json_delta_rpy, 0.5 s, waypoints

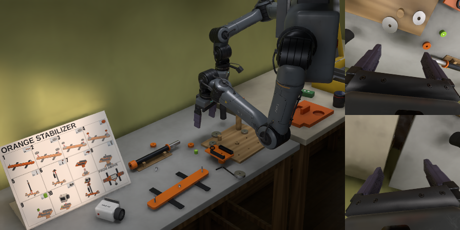R 395 -308 104, 0 0 -100, 0 100 0, 94. L 415 -13 107, 14 -12 -98, 40 92 -5, 94. Base. Camera -32 1708 1049, 29 -84 -46, -95 -30 -6

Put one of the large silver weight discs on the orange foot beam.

{"right": {"position": {"x": 0.1, "y": -0.6, "z": -0.1}, "rotation": {"roll": -0.1, "pitch": 0.0, "yaw": 0.0}}, "left": {"position": {"x": -18.9, "y": -19.3, "z": -7.8}, "rotation": {"roll": 5.5, "pitch": -20.4, "yaw": -38.2}}, "base": {"forward": 0.0, "left": 0.1, "turn_left": 0.0}}
